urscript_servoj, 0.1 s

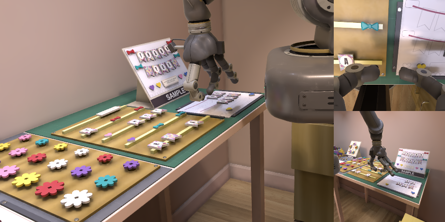R joints -5 22 -46 139 20 31 38, 334 -228 61, -1 -6 -100, -33 -94 6, 29, tips 0 -27 158, 30 125 157, 0 25 160, -30 124 157. Torso joints 715. Camera 151 700 321, 29 -91 -30, -96 -28 -9
servoj([-0.0917, 0.3781, -0.7986, 2.4195, 0.3447, 0.5458, 0.6703])
rq_move(206)
set_thumb([0.000, -0.027, 0.158])
set_index([0.030, 0.125, 0.157])
set_middle([0.000, 0.025, 0.160])
set_ring([-0.030, 0.124, 0.157])
set_torso([0.715])

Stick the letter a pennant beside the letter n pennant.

servoj([-0.1833, 0.3569, -0.7693, 2.4643, 0.3862, 0.5245, 0.7526])
set_thumb([0.000, -0.028, 0.158])
set_index([0.030, 0.124, 0.157])
set_ring([-0.030, 0.124, 0.158])
